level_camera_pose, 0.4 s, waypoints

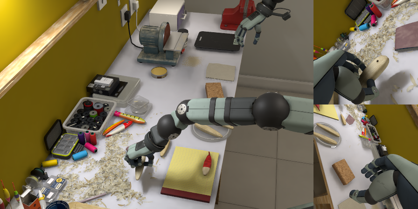R 323 695 1311, 0 100 1, -97 0 -26, 40, tips 13 13 105, 17 65 106, 3 65 105, -10 65 102. L -79 872 856, 1 100 1, 99 -1 -12, 11, tips 14 -23 90, 15 -55 92, 5 -37 54, -8 -34 49. Camera 920, -2 60 80, 100 3 0
R581674578500600501403500474040t500500500i500500500m500500500r500500500 L480718464501600501599499488011t500500500i500500500m500500500r500500500

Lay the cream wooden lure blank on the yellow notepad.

Ri500501500 L484718465501600500599499487000t500494498i501509496m500499499r500498498
